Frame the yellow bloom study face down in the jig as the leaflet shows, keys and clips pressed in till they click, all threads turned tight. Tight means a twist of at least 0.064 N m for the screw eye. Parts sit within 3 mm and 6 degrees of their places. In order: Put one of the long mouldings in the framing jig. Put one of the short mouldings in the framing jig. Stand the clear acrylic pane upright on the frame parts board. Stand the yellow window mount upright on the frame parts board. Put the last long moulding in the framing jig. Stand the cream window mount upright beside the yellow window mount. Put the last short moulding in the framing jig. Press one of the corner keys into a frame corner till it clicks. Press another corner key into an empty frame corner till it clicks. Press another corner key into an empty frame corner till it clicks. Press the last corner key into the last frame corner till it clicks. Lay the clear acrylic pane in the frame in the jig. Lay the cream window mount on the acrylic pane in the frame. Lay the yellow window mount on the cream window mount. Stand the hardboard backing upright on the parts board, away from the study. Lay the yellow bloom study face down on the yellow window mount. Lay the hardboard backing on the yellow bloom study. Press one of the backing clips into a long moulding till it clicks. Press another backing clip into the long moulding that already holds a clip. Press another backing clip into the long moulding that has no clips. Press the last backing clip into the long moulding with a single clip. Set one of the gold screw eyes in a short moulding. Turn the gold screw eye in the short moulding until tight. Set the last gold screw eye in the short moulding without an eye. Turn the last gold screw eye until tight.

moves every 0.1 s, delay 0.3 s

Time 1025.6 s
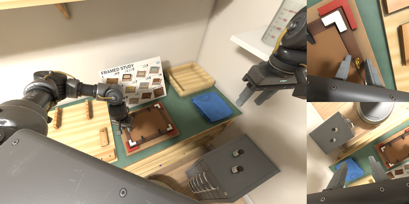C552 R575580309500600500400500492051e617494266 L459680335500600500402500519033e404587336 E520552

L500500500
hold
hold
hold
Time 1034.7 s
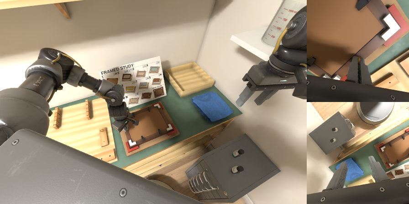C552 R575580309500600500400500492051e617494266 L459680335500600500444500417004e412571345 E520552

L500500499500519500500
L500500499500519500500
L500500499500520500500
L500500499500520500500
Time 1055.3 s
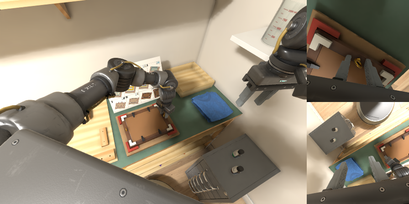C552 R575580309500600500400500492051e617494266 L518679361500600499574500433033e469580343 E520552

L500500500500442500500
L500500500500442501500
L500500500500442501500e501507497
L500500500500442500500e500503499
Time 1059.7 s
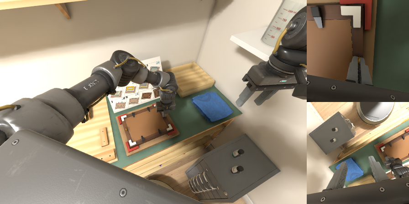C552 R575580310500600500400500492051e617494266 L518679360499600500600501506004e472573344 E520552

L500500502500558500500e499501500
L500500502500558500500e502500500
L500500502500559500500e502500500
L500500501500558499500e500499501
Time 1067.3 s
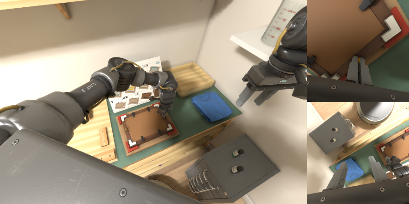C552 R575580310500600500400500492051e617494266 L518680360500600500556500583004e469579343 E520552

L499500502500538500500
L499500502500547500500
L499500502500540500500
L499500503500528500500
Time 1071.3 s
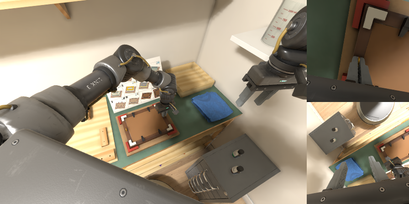C552 R575580309500600500400500492051e617494266 L518680361499600500409499459004e476568344 E520552

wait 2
L500495500
L499490499
L499483499
L498477497
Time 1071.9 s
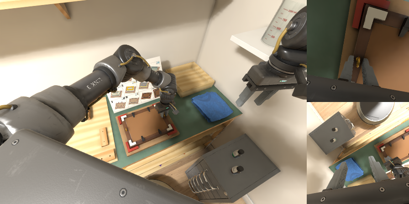C552 R575580309500600500400500492051e617494266 L518680361499600500409499459021e476568344 E520552

L493471491
L485468483
L478467475
L474466469500500500540
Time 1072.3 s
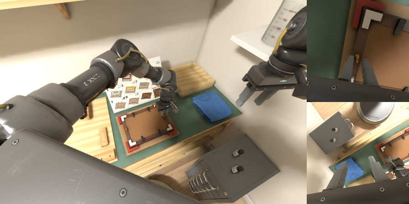C552 R575580309500600500400500492051e617494266 L518674360499600500409499459021e474563345 E520552

L471466465
L471466464
L470466464
L472468467
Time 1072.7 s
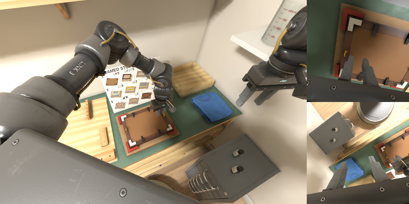C552 R575580309500600500400500492051e617494266 L510661351500600500409500459021e464551349 E520552

L482480479
L492492491
hold
hold
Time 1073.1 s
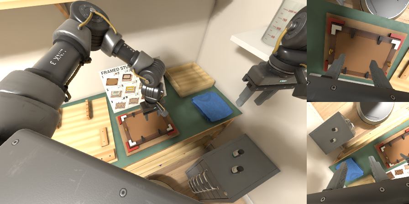C552 R575580310500600500400500492051e617494266 L499647337500600501409500459061e452540350 E520552

hold
L500500499
hold
hold
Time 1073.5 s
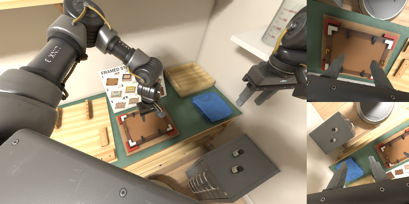C552 R575580309500600500400500492051e617494266 L497645335500600500409500459061e451538350 E520552

L500500499
hold
hold
hold
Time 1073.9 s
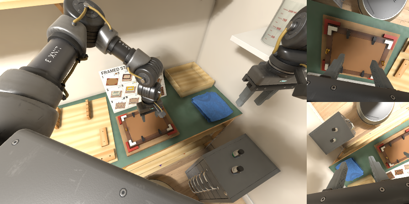C552 R575580310500600500400500492051e617494266 L497645335499600500409500459061e451538350 E520552

hold
hold
hold
hold
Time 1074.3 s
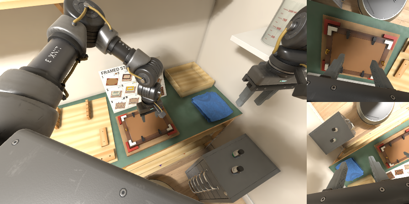C552 R575580309500600500400500492051e617494266 L497645335499600500409499459061e451538350 E520552

hold
hold
hold
hold
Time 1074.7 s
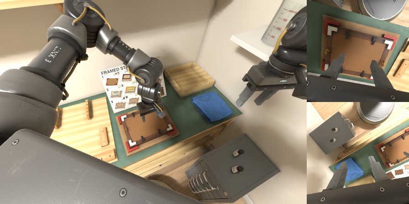C552 R575580309500600500400500492051e617494266 L497645335499600500409499459061e451538350 E520552

done
